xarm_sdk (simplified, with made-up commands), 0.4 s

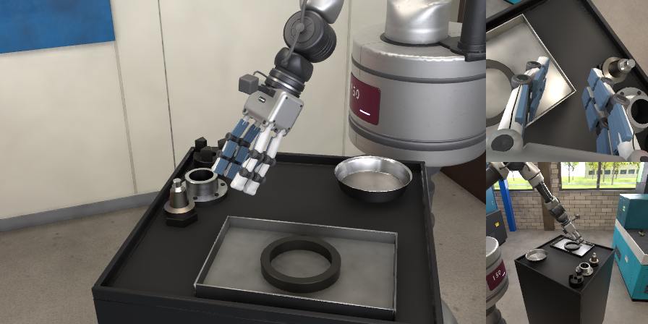R 568 326 1126, 56 13 -82, 22 -97 0, 54. Camera 803 1175 1587, -25 -86 -45, -95 30 -4
arm.set_servo_cartesian([567.7, 326.2, 1126.0, 179.8, -35.3, 13.1])
arm.set_gripper_position(384)

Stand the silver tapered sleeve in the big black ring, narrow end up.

arm.set_servo_cartesian([602.4, 266.0, 1138.6, 180.1, -47.1, 8.7])
